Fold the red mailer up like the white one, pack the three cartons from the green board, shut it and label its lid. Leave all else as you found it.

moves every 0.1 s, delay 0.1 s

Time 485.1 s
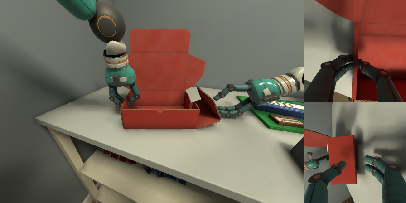C528 R565547334419553526554584499044t500469645i512530647m488530647e628489251 L479545332500596527600500498003t500510644i512490646m488490646e433440283 E500528

R499501500 L500505500
R499501500
R499502501
R499502501 L500506500
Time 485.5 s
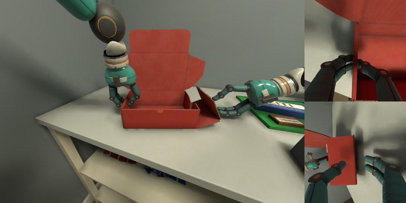C528 R564547334419552526554584499044t500469645i512530647m488530647e628489251 L479545332500596527600500498003t500510644i512490646m488490646e434440283 E500528

R498501501
hold
R499501501500500501500
R499501501
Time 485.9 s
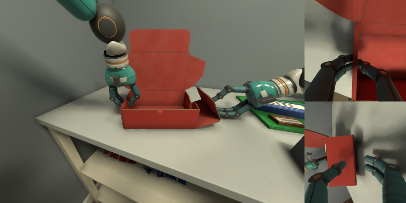C528 R564548334419552526554584499044t500469645i512530647m488530647e627490251 L479545332500596527600500498003t500510644i512490646m488490646e434440283 E500528

R498501501
R498500501
R498501501
R498501501
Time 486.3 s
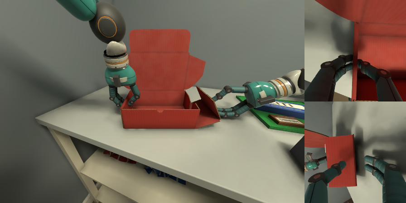C528 R563548334418551526553585499044t500469645i512530647m488530647e627490251 L479545332500596527600500498003t500510644i512490646m488490646e434440283 E500528

R497501501
R497501501
R496501501
R496501501
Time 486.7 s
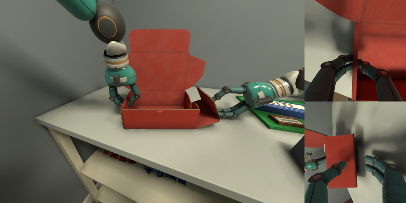C528 R562549334418551526553585499044t500469645i512530647m488530647e627490251 L479545332500596527600500498003t500510644i512490646m488490646e434440283 E500528

R496501501
R493501501500500501500e498498502
R490500501 Lt500470481i500526486
R487500501
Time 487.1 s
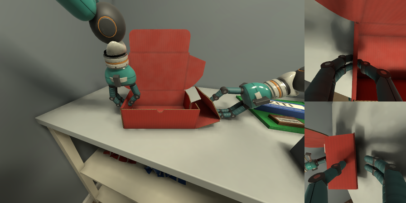C528 R560549334418551526553585499044t500469645i512530647m488530647e626490252 L479545332500596527600500498003t500510644i512490646m488490646e434440283 E500528

R486501500
R490495501
R493488501500500501500
R493485501501500499500
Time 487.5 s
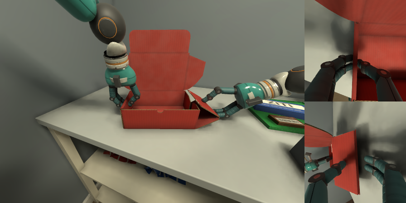C528 R554548334418551526552585499044t500469645i512530647m488530647e626489253 L479545332500596527600500498003t500510644i512490646m488490646e434440283 E500528

R491486501501500496500
R488487501500500493500
R484488502499500491500
R483489502499500489500
